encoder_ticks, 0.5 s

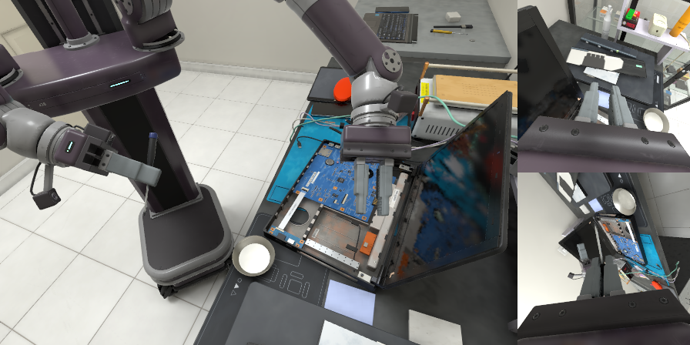R joints -21 4 72 79 126 43 146, 456 96 983, 43 76 -49, -67 -9 -73, 9. L joints 36 59 26 46 76 54 59, 645 394 944, 71 -46 -54, -54 -84 -1, 20. Torso joints 736. Camera 811 177 1291, -66 19 -73, 38 92 -10
1810,2089,2870,2944,3480,2539,3709,9,2454,2722,2349,2567,2913,2662,2720,20,736

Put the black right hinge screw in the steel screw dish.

1811,2102,2852,2955,3485,2544,3701,0,2454,2717,2358,2561,2911,2663,2723,20,719
